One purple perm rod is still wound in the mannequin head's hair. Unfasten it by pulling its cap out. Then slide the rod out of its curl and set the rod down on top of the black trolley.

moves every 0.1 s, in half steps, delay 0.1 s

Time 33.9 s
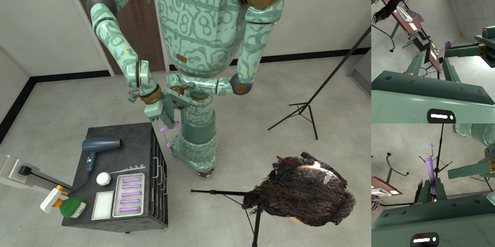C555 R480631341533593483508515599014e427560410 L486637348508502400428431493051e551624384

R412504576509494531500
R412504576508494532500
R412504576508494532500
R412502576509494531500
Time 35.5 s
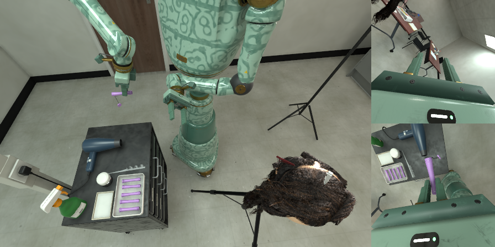C555 R430633384474597498491500600014e405536428 L487637348508502400428431493051e551624384

hold
hold
hold
hold
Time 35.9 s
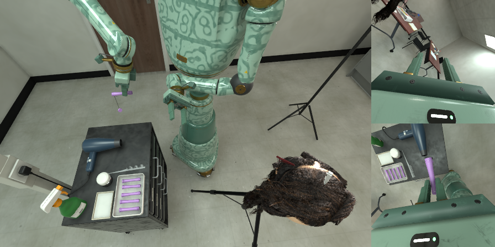C555 R430633384474597498491500600014e405536428 L487637348508502400428431493051e551624384

L500500500
R500504500 L500504500
R499514501e499516501 L500514500e502518516
R499524501e499528501 L501524501e505534524
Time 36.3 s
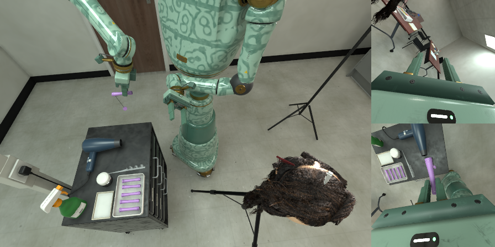C555 R430634384475597498491500600014e405536428 L486638348508502400428431493051e551624384

R501534501e500536500 L501534501e506544525
R500542500e500542497 L500542500e503544523
R500552500e501548496 L500554500e502546524
R500548500e500546497 L500548500e501546520
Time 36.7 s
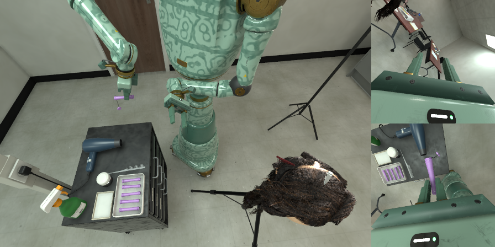C555 R430641384475597498491500600014e405543428 L487645348508502400428431493051e552632389

R500544500e500544497 L501544501e502546516
R500542500e500542497 L500542503e500544514
R501540501e500540497 L501540501e502544513
R501538501e499540499 L500540500e500544511
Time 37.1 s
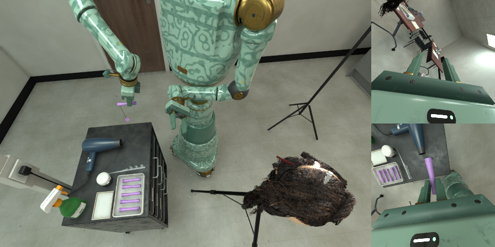C555 R429651384475597498491500600014e405553427 L486655348508502400428431493051e553642393

R500542500e499544499 L500542500e500544511
R500540500e499542499 L501540501e500542511
R500542500e500542497 L501542501e502542513
R500540500e500540497 L500540500e500542511
